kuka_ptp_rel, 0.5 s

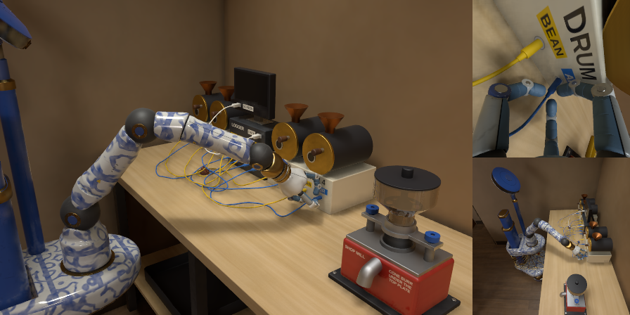R joints 40 32 5 80 37 28 -4, 666 -347 47, 73 -14 -67, 29 -82 49, 20, tips 0 -18 132, 15 9 133, -15 9 132. Torso joints 277. Base. Camera -171 -1165 599, 52 78 -34, 83 -56 -1

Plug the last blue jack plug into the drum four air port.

PTP_REL {A1 1.40, A2 -3.54, A3 0.42, A4 3.14, A5 0.46, A6 0.86, A7 -0.84}
GRIP(29.8)
SET_thumb({thumb_x 0.0, thumb_y -4.8, thumb_z -0.2})
SET_index({index_x 4.7, index_y 3.4, index_z 0.0})
SET_middle({middle_x -5.2, middle_y 2.0, middle_z 0.0})
